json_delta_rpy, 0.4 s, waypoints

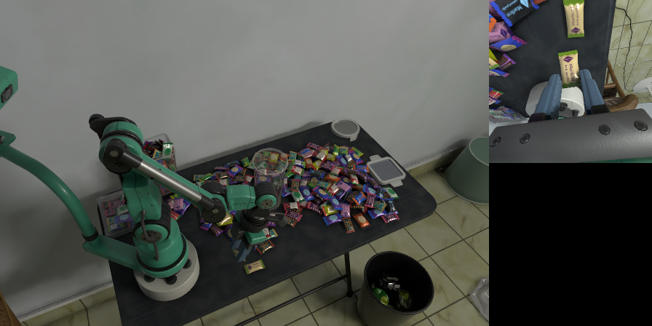R 64 -151 82, -20 25 -95, -70 -71 -4, 22. Camera -322 -318 795, 65 25 -72, 35 -94 -1

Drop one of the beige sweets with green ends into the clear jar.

{"arm": {"position": {"x": 41.7, "y": -0.8, "z": 49.7}, "rotation": {"roll": -0.5, "pitch": -8.8, "yaw": 26.3}, "grip": 0.00}}
